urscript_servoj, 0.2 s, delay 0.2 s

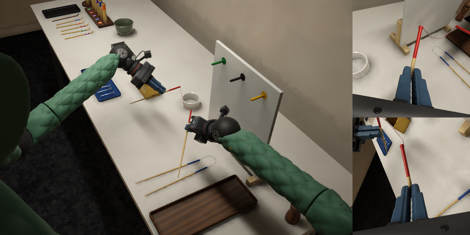R joints 63 40 -81 103 -108 31 45, 813 16 186, 36 74 -57, 40 -67 -63, 4. L joints 44 27 -27 72 88 -79 115, 955 209 193, 14 -81 -58, -99 -16 -1, 4. Torso joints 803. Camera -23 -352 1044, 67 34 -66, 46 -89 2
servoj([1.1060, 0.6964, -1.4183, 1.7941, -1.8931, 0.5332, 0.7858]) # right
rq_move(245) # right
servoj([0.7681, 0.4750, -0.4652, 1.2578, 1.5368, -1.3873, 2.0049]) # left
rq_move(245) # left
set_torso([0.803])

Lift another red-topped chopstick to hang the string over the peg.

servoj([1.0179, 0.7843, -1.3816, 1.8538, -1.6648, 0.2520, 0.3445]) # right
rq_move(255) # right
servoj([0.6665, 0.4655, -0.3791, 1.3951, 1.6181, -1.3210, 2.0517]) # left
rq_move(255) # left
